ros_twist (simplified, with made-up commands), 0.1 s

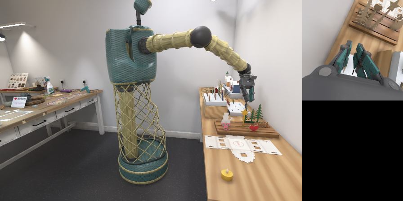R 589 -758 127, -25 -51 -82, -90 44 0, 16. Base. Camera -342 -1543 434, 28 92 -27, 95 -31 -5

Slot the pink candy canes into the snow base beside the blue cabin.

twist: {linear: {x: -0.089, y: -0.133, z: 0.080}, angular: {x: 0.02, y: -0.02, z: 0.68}}
gripper: {position: 0.016}
cmd_vel: {linear: {x: 0.000, y: 0.000}, angular: {z: 0.00}}
